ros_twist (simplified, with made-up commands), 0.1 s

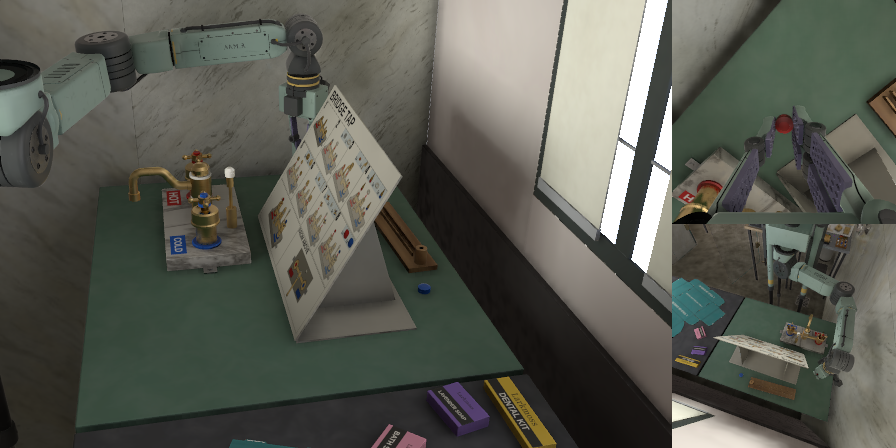R 727 345 847, 1 1 -100, 72 -69 0, 19. Base. Camera 428 -1088 1456, 22 86 -46, 97 -24 2

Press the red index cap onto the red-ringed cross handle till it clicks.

twist: {linear: {x: -0.219, y: 0.004, z: 0.087}, angular: {x: 0.00, y: 0.00, z: 0.00}}
gripper: {position: 0.009}
cmd_vel: {linear: {x: 0.000, y: 0.000}, angular: {z: 0.00}}
